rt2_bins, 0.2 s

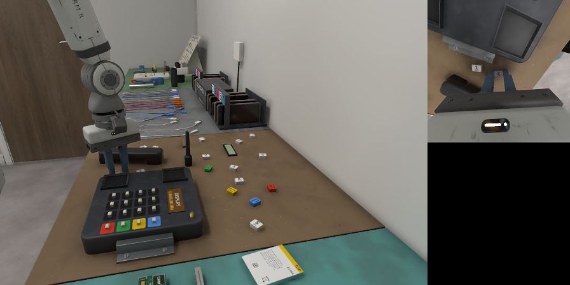R 407 103 17, 0 0 -100, -98 -21 0, 20. Base. Camera 370 -506 339, 39 83 -40, 90 -43 0

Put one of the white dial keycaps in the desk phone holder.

0 128 128 143 128 128 137 223 128 128 128
